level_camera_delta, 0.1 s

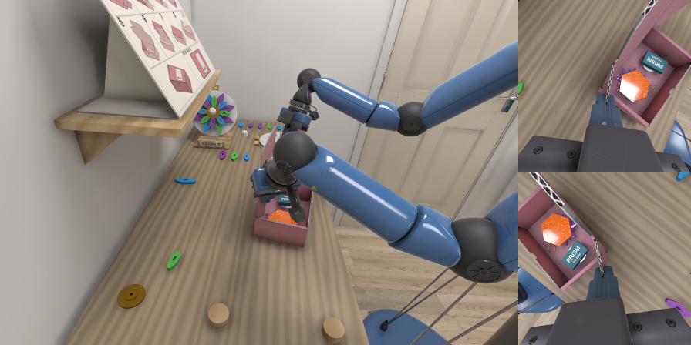R 110 402 816, -27 92 -29, -72 1 70, 2. L 43 403 539, -15 83 53, 96 -1 29, 2. Base. Camera 576, 4 53 85, 100 -7 0

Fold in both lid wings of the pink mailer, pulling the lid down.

R505500494500518500498 L508499503500481500498 B500500500
